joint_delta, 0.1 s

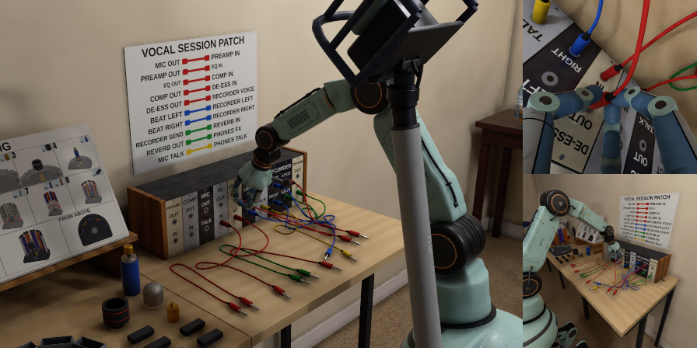R joints -4 15 98 -5 28 -97, 590 28 106, 47 -1 -89, -21 97 -12, 6, tips 0 -17 145, 7 5 145, -5 6 144. Torso joints 131. Base. Camera -597 1187 782, 65 -68 -33, -72 -69 0

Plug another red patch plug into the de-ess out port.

R501510484504506495515t500526485i471482473m527482475 B500500500
